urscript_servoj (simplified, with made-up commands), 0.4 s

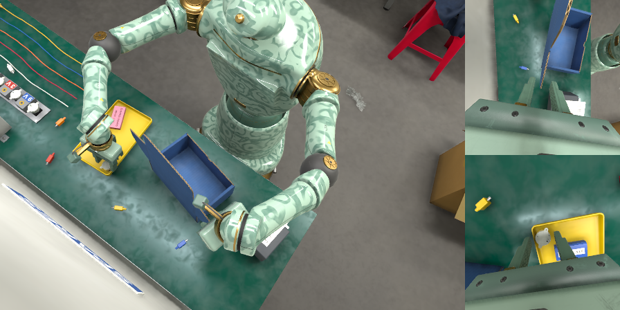R joints 107 26 -78 75 -138 113 2, 680 -155 43, 17 2 -99, 15 -99 1, 46. L joints 128 30 -81 48 -121 141 -128, 653 236 234, -7 -38 -92, -98 20 -1, 30. Torso joints 136. Base. Camera 808 323 1078, -36 -17 -92, -60 79 9
right: servoj([1.8700, 0.4537, -1.3682, 1.3101, -2.4151, 1.9655, 0.0418])
right: rq_move(148)
left: servoj([2.2417, 0.5230, -1.4084, 0.8311, -2.1073, 2.4541, -2.2372])
left: rq_move(185)
set_torso([0.136])
set_base([0.000, 0.000, 0.0000])

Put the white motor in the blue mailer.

right: servoj([1.8651, 0.4575, -1.3674, 1.3164, -2.4171, 1.9614, 0.0466])
left: servoj([2.2420, 0.5220, -1.4095, 0.8296, -2.1074, 2.4553, -2.2383])
set_base([0.000, 0.000, 0.0002])
